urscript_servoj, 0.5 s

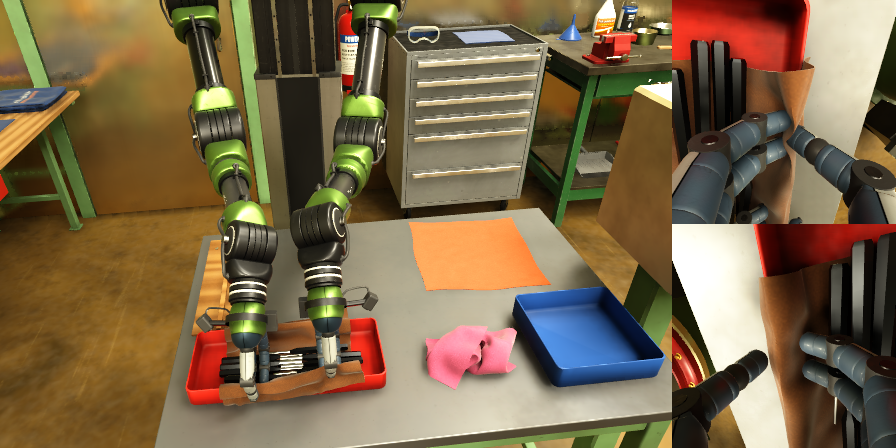R joints -19 44 41 -26 -33 -147, 804 -14 891, 27 1 -96, -96 -2 -27, 24, tips 0 -21 145, 12 20 146, -12 21 146. L joints -12 37 59 -20 -48 -155, 781 112 909, 19 3 -98, 97 11 19, 0, tips 0 10 145, 12 -3 147, -12 -3 147. Torso joints 658. Base. Camera 1353 162 1560, -84 -4 -54, -3 100 -4
servoj([-0.3304, 0.7711, 0.7131, -0.4621, -0.5840, -2.5696]) # right
rq_move(206) # right
set_thumb([0.000, -0.021, 0.145]) # right
set_index([0.012, 0.020, 0.146]) # right
set_middle([-0.012, 0.021, 0.146]) # right
servoj([-0.2063, 0.6386, 1.0303, -0.3452, -0.8297, -2.7013]) # left
rq_move(255) # left
set_thumb([0.000, 0.010, 0.145]) # left
set_index([0.012, -0.003, 0.147]) # left
set_middle([-0.012, -0.003, 0.147]) # left
set_torso([0.658])
set_base([0.000, 0.000, 0.0000])

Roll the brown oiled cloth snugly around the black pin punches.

servoj([-0.3301, 0.7752, 0.6973, -0.4645, -0.5775, -2.5646]) # right
rq_move(221) # right
set_thumb([0.000, -0.017, 0.145]) # right
set_index([0.012, 0.016, 0.146]) # right
set_middle([-0.012, 0.018, 0.146]) # right
set_thumb([0.000, 0.006, 0.143]) # left
set_index([0.012, -0.001, 0.145]) # left
set_middle([-0.012, 0.003, 0.145]) # left
